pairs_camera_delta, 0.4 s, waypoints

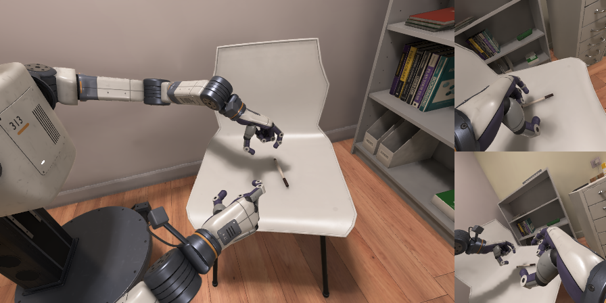R 27 81 530, 13 -39 91, 90 -34 -28, 40, tips 15 9 117, 15 85 118, 7 43 74, -10 40 66, -21 39 59. L 112 -4 726, 20 90 40, -97 25 -8, 38, tips 16 -10 114, 15 -83 115, 7 -43 74, -10 -40 66, -21 -39 60. Camera 1029, -12 -78 -62

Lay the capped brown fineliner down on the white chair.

R: position x=+0 y=+0 z=+0 grip=+1 thumb thumb_x=+0 thumb_y=+0 thumb_z=+0 middle middle_x=+0 middle_y=+0 middle_z=-1 ring ring_x=+0 ring_y=+0 ring_z=+0 little little_x=+0 little_y=+0 little_z=+0 | L: position x=-10 y=-9 z=-10 rotation rx=+0.0 ry=+0.0 rz=+0.3 grip=-1 thumb thumb_x=-1 thumb_y=+0 thumb_z=+0 index index_x=+0 index_y=+0 index_z=+0 middle middle_x=+0 middle_y=+0 middle_z=+0 ring ring_x=+0 ring_y=+0 ring_z=+0 little little_x=+0 little_y=+0 little_z=+0
